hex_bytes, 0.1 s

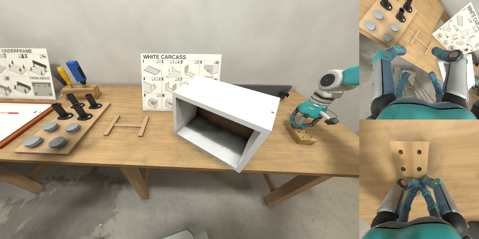R 533 385 387, 0 100 1, -61 -1 79, 0, tips 0 -6 122, 7 0 122, 0 7 122, -6 0 122. L -371 42 224, 9 82 57, 12 -57 81, 70, tips 0 41 123, 42 0 123, 0 -42 123, -41 0 123. Base. Head -15 42. Camera 428, 0 67 74, 100 0 0

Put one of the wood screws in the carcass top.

7FF802773800800800FFF800800800800800800800800800800800800800800800800800800719800800800800800800800800800800800800800800800800800
